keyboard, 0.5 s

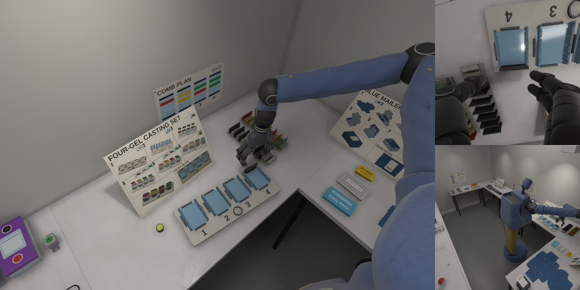R 206 892 685, 0 100 -1, -91 0 -42, 88, tips 0 -56 177, 15 55 179, -15 55 178. Base. Camera 1001, 4 77 64, 100 -5 0

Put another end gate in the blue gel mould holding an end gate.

> d62 f3 w84 q5
